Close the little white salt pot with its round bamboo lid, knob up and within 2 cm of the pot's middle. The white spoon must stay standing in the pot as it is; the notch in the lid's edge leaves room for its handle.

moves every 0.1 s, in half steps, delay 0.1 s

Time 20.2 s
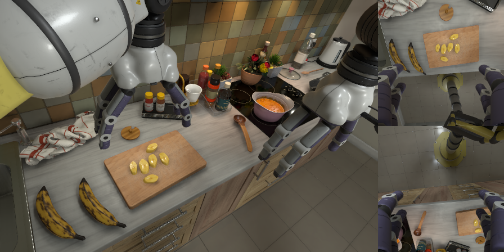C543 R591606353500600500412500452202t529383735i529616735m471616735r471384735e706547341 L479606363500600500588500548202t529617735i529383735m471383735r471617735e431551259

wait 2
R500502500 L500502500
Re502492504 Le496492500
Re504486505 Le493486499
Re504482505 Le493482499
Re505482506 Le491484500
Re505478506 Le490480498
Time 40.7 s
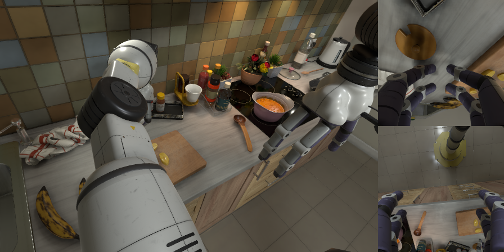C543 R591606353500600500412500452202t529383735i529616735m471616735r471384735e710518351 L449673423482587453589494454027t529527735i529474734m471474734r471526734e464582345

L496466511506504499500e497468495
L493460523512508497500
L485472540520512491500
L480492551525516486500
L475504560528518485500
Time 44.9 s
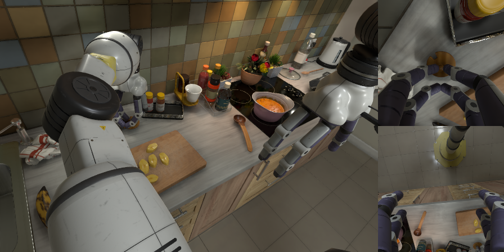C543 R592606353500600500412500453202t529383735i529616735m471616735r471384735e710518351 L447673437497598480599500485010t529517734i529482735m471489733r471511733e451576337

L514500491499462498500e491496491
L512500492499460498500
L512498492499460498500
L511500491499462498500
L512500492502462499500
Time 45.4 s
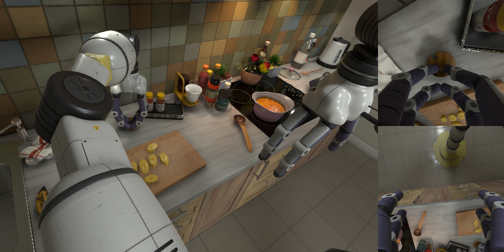C543 R591606353500600500412500453202t529383735i529616735m471616735r471384735e710518351 L451673435504598480598500521010t529517734i529482735m471489733r471511733e448575335

L512500492502460499500
L510498493499460498500
L513498494499462498500
L511500495499462498500
L511500495502462499500
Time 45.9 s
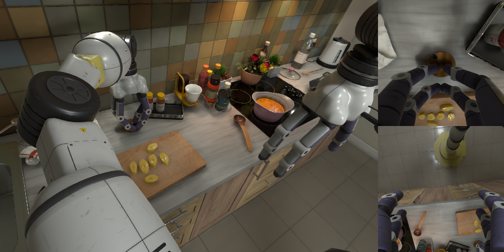C543 R591606353500600500412500453202t529383735i529616735m471616735r471384735e710518351 L455673433511598483584500554010t529517734i529482735m471489733r471511733e444574331

L509500496502462499500
L511500495499462498500e475506479
L509500496499462498500
L509500496501460497500
L507500497501460497500
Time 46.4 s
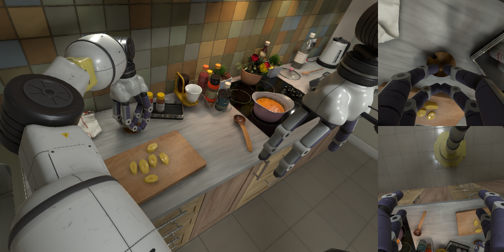C543 R591606353500600500412500453202t529383735i529616735m471616735r471384735e710518351 L457673432516598488559500580010t529517734i529482735m471489733r471511733e438573326

L507500497501462497500
L508502498500462500500
L506504499500462500500
L508504498500466500500
L505502497501474497500
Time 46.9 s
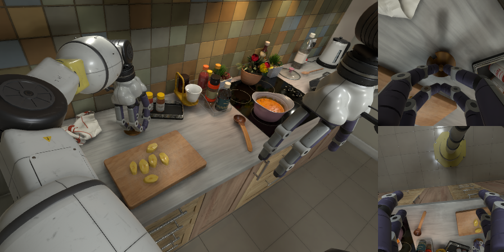C543 R592606353500600500412500453202t529383735i529616735m471616735r471384735e710518351 L460674432519598494527500596010t529517734i529482735m471489733r471511733e433571321

L502502499501484497500
hold
hold
L500500500500500500500
hold
hold
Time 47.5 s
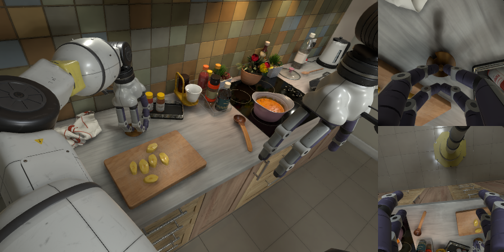C543 R591606353500600500412500453202t529383735i529616735m471616735r471384735e710518351 L460674432521598497517499598010t529517734i529482735m471489733r471511733e430571319

Lt500494498i500508497m500506498r500494498
Lt500498499i500503499m500502499r500498499
Lt500501500i500499500m500499500r500501500
Lt500503500i500497500m500497500r500503500
Lt500505500i500495500m500495500r500505500
Lt500511500i500489500m500487501r500513501
Lt500507500i500493500m500487501r500513501
hold
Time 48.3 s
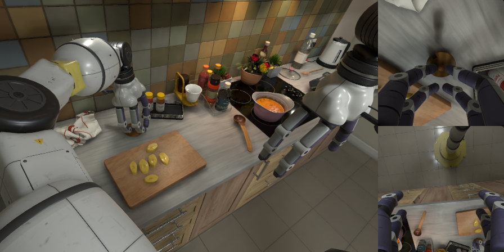C543 R591606353500600500412500453202t529383735i529616735m471616735r471384735e710518351 L460674432521598497517499598026t529526735i529474735m471481734r471519734e430571319

Lt500499500
Lm500498500r500502500
hold
L500496500501500497500
L497492499502498490500
L494490501502498481500
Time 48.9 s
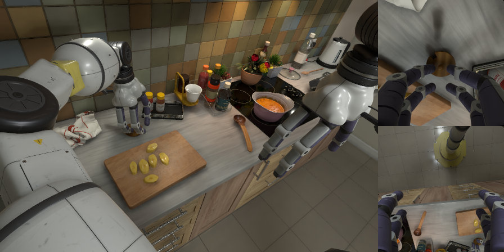C543 R592606353500600500412500453202t529383735i529616735m471616735r471384735e709518351 L460674432522598497517499598029t529527735i529472735m471473734r471527735e430571319

L491490500500496471500
L489494501498496466500
L489496501498496463500
L491500500499498465500e492544502
L490504498500498467500
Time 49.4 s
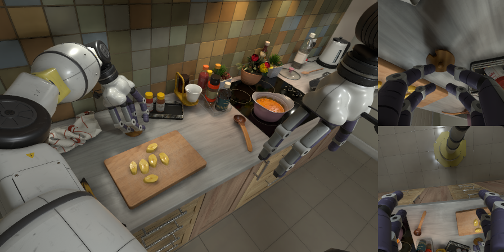C543 R591606353500600500412500453202t529383735i529616735m471616735r471384735e710518351 L459671432546589498514495599029t529527735i529472735m471473734r471527735e426580317

L493506499502498475500
L494510501501498484500
hold
hold
hold
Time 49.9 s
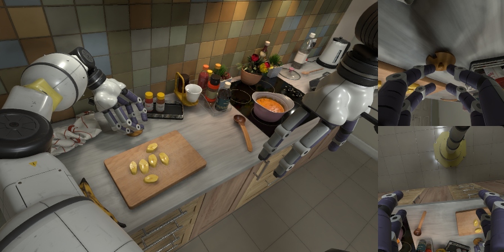C543 R591606353500600500412500452202t529383735i529616735m471616735r471384735e709518351 L458671432560580499512492599029t529527735i529473735m471473734r471527735e425588317

hold
Lt500495500i500505500m500505500r500495500
hold
Lt500495500i500505500m500505500r500495500
Lt500495500i500505500m500505500r500495500
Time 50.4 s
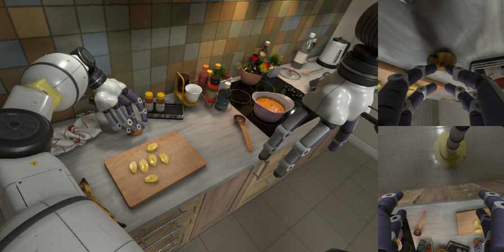C543 R591606353500600500412500452202t529383735i529616735m471616735r471384735e709518351 L459672432559580499512493599020t529523735i529477734m471477735r471523735e425588317

Lt500500499i500505500m500505500r500495500
Lt500501500i500505500m500505500r500495500
Li500505500m500505500r500495500
Li500505500m500505500r500495500
Li500505500m500505500r500495500
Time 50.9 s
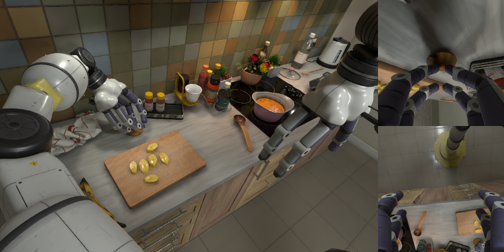C543 R591606353500600500412500452202t529383735i529616735m471616735r471384735e709518351 L458672432559580499512493599014t529522735i529483735m471484735r471516735e425588317

Li500501500m500505500r500495500
Li500499500m500505500r500495500
Lt500496498i500504498m500503498r500497498
Lt500493497i500509496m500506496r500494496
Lt500491497i500512495m500509495r500491495
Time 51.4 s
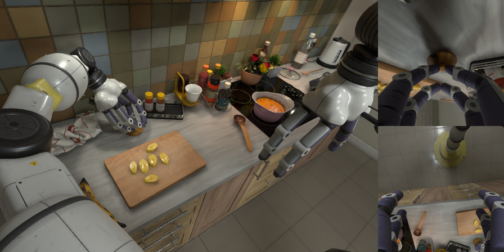C543 R591606353500600500412500453202t529383735i529616735m471616735r471384735e709518351 L459672432559580499512493599012t529522734i529485734m471489734r471511734e425588317

L500498500
L500488500t500495498i500508497m500505498r500495498
L503476501t500498499i500505498m500502499r500498499
L512456503500498500500
L528442507500494500500
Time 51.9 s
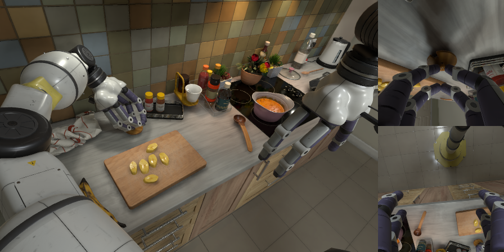C543 R591606353500600500412500452202t529383735i529616735m471616735r471384735e709518351 L459669432560580499511493599011t529522734i529486734m471489733r471511733e425587317

L553440515500490500500t500496499i500506498m500504499r500496499
L579448523500486500500t500495498i500507497m500505498r500495498
L595458529500482500500t500494498i500508497m500506498r500494498e503466497
L599464534500480500500i500509497m500507497r500493497e509464500
L601466537502480499500t500493498i500510496m500508497r500492497e513466505
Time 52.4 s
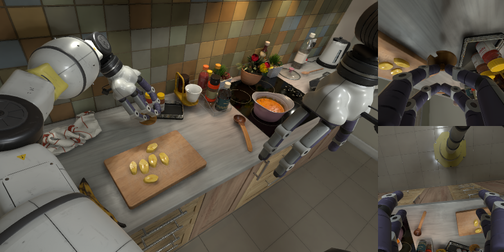C543 R592606353500600500412500453202t529383735i529616735m471616735r471384735e709518351 L477656438559581506499493600010t529521734i529486734m471489733r471511734e425579315

L602468541502480499500i500511496e519470513
L597472543501480497500e524474518
L601470548503480497500e531474523
L600472551502480499500e539470526
L600474551502480499500e542472529
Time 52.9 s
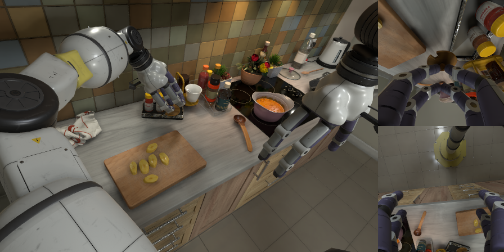C543 R591606353500600500412500452202t529383735i529616735m471616735r471384735e709518351 L503648449557581516482493598010t529521735i529486734m471489733r471511733e431570320

L598474554502480499500e547472531
L593478554502480499500e553472533
L595480558504480498500
L592480557504480498500
L583482552502482499500
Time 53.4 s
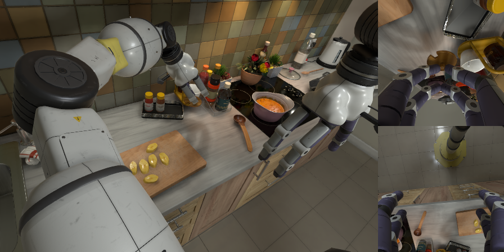C543 R591606353500600500412500452202t529383735i529616735m471616735r471384735e709518351 L528642464553581526465493593010t529521735i529486734m471489733r471511733e446563329

L565484545503486501500
L546490532503490501500
L527496521
L511500510504496498500
L500500504i500509496m500506497r500494497
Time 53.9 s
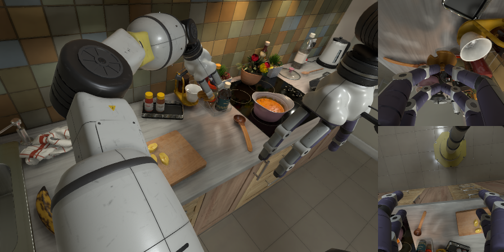C543 R591606353500600500412500452202t529383735i529616735m471616735r471384735e709518351 L542639473550581531457493590010t529521735i529486734m471489733r471511733e459560336

Lt500495498i500508497m500505498r500495498
Lt500497499i500504499m500502499r500498499
hold
L495502509i500505498
L489500518
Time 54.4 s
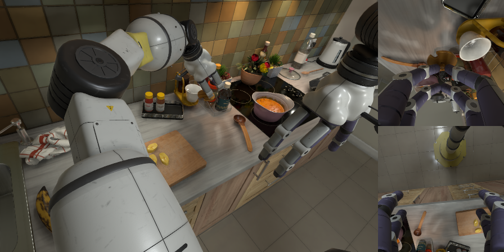C543 R592606353500600500412500453202t529383735i529616735m471616735r471384735e710518351 L541639473551580532456492589011t529521735i529485735m471489734r471511734e458560336

L478498534
L470496549
L464494561
L463496563i500506498m500504499r500496499
L463498559t500495498i500507497m500505498r500495498
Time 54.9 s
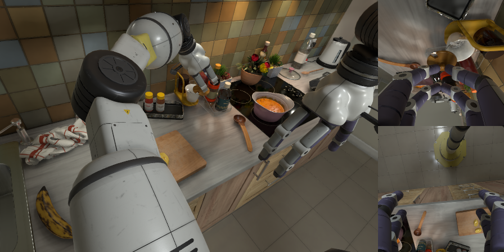C543 R591606353500600500412500452202t529383735i529616735m471616735r471384735e709518351 L534637484551580531456493590011t529521735i529485735m471489734r471511734e465566342

L467504548i500508497m500506498r500494498
L473512537t500494497i500510496m500507497r500493497
L480520524t500493498m500508497r500492497
L491522515t500493497i500511495
L496522506
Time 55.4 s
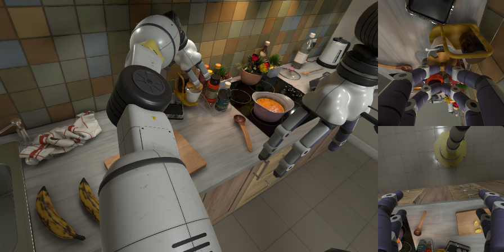C543 R591606353500600500412500452202t529383735i529616735m471616735r471384735e709518351 L527640494551580531456493590010t529521734i529486734m471489733r471511734e478576350

L501516502
L500512500
L500508500
Lt500495499i500507498m500505498r500495498
Lt500496498i500505498m500504498r500496498
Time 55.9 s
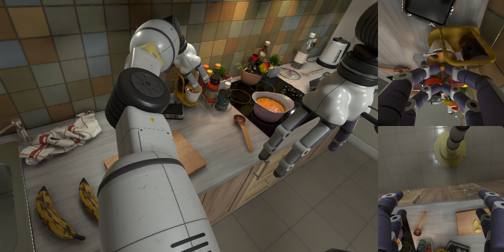C543 R591606353500600500412500453202t529383735i529616735m471616735r471384735e710518351 L527644494551580532456492589009t529521734i529486734m471489734r471511734e477577350

L498502501t500495498i500507498m500505498r500495498
Lt500496498i500506498m500504498r500496498
Lt500498500i500502500m500502500r500498500
Lt500501500i500499500m500499500r500501500
Lt500503500i500497500m500497500r500503500
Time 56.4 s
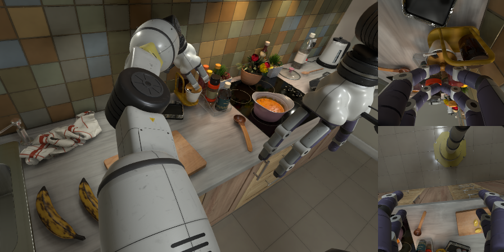C543 R591606353500600500412500453202t529383735i529616735m471616735r471384735e709518351 L527644494551580532456492589011t529522735i529486734m471489734r471511734e477577350

Lt500505500i500494500m500495500r500505500
Lt500509500i500486500m500487500r500513500
Lt500505500i500485501m500488501r500512501
Lt500499500i500485501m500490501r500510501
L500500500i500489501
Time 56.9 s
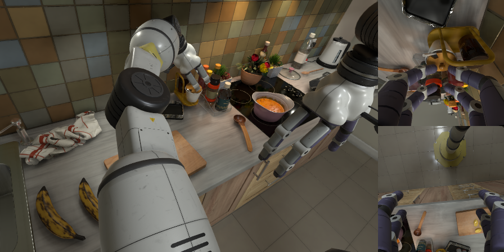C543 R591606353500600500412500452202t529383735i529616735m471616735r471384735e709518351 L527644494551580532456492589030t529531735i529475733m471476734r471523734e477577350

L500494500i500491501r500502500
L502484499t500499499i500501500m500502499r500498499
L504470494t500499500i500504501m500499500r500501500
L508462488i500506500r500501500
L518470467e458452471
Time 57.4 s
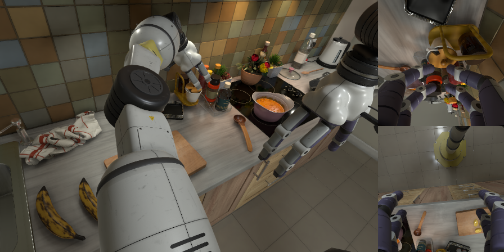C543 R591606353500600500412500453202t529383735i529616735m471616735r471384735e709518351 L527639493551580532456492589030t529526734i529471734m471474734r471526734e477576349

L531488444i500502500e435442459
L540496424t500501500
L543498412
L545500402
L544504398
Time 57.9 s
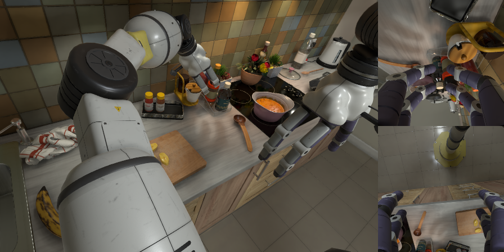C543 R591606353499600500412500453202t529383735i529616735m471616735r471384735e710518351 L536637477550580533455491589028t529527735i529473734m471473735r471527734e461562338

L541504402
L541506402e461458454
L537504408e471462461
L531502424
L521504446
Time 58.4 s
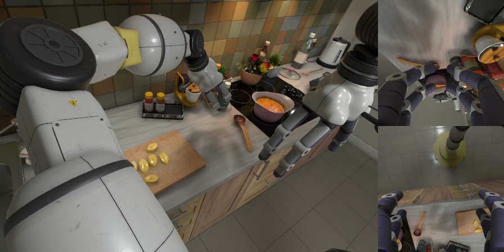C543 R592606353500600500412500453202t529383735i529616735m471616735r471384735e710518351 L546638452550580534455490589028t529527735i529473734m471473735r471527734e448549324

L515504466
L506502484
hold
L500500500
hold
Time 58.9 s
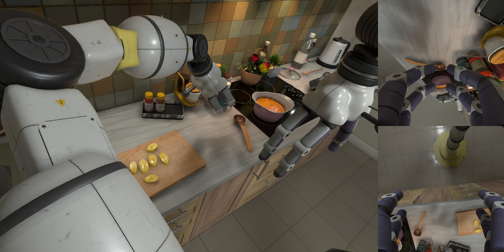C543 R591606353500600500412500453202t529383735i529616735m471616735r471384735e710518351 L549638446550580533456492589028t529527735i529473734m471473735r471527734e445546321

hold
hold
hold
hold
hold
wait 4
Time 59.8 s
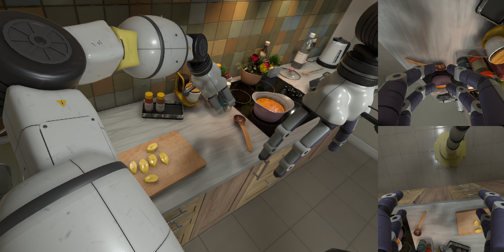C543 R591606353500600500412500453202t529383735i529616735m471616735r471384735e710518351 L549638446551580532456492589028t529527735i529473734m471473735r471527734e445546321

hold
hold
hold
hold
hold
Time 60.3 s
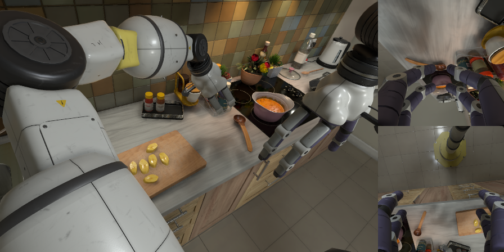C543 R591606353500600500412500453202t529383735i529616735m471616735r471384735e710518351 L549638446551580532456492589028t529527735i529473734m471473735r471527734e445546321

hold
hold
hold
hold
hold
